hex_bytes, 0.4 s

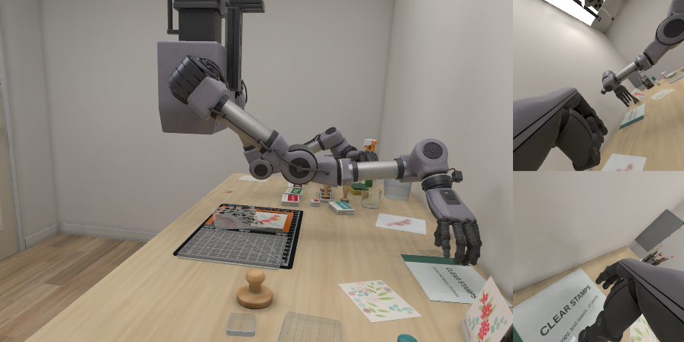R 454 322 750, 1 100 -1, 19 -1 -98, 80, tips 15 -1 124, 25 94 126, 5 94 125, -15 94 122, -37 90 109. L 393 258 1205, 22 71 -67, -23 71 67, 0, tips 21 -44 81, 20 -46 124, 5 -44 75, -11 -40 66, -27 -38 60. Base. Camera 400, 1 20 98, 100 -3 0

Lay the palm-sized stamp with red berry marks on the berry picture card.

6C974B6566E98413EE2AE800800800800800800800800800800800800800800800800800800800800800FFF800800800800800800800800800800800800800800800800800800
